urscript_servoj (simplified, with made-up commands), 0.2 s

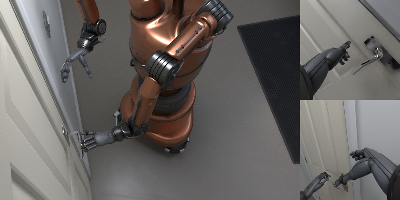R joints 8 32 -3 143 -16 -73 41, 491 -145 1238, 64 62 -45, 76 -58 30, 81, tips 13 -10 103, 18 89 104, 3 90 105, -11 90 102. L joints -11 82 -21 82 -29 -68 19, 646 -16 1047, 56 -49 -67, -63 28 -73, 0, tips 54 -80 67, 19 -68 88, 4 -70 93, -11 -66 89. Torso joints 347. Camera 959 400 2470, -39 -20 -90, -52 85 4
right: servoj([0.1459, 0.5612, -0.0453, 2.4950, -0.2716, -1.2700, 0.7196])
right: rq_move(0)
right: set_thumb([0.013, -0.010, 0.103])
right: set_index([0.018, 0.089, 0.104])
right: set_middle([0.003, 0.090, 0.105])
right: set_ring([-0.011, 0.090, 0.102])
left: servoj([-0.1963, 1.4346, -0.3667, 1.4291, -0.5048, -1.1820, 0.3294])
left: rq_move(255)
left: set_thumb([0.054, -0.080, 0.067])
left: set_index([0.019, -0.068, 0.088])
left: set_middle([0.004, -0.070, 0.093])
left: set_ring([-0.011, -0.066, 0.089])
set_torso([0.347])

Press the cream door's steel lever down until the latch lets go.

left: servoj([-0.1997, 1.4618, -0.3569, 1.3588, -0.4990, -1.1356, 0.3429])
left: set_thumb([0.054, -0.081, 0.067])
left: set_index([0.019, -0.068, 0.089])
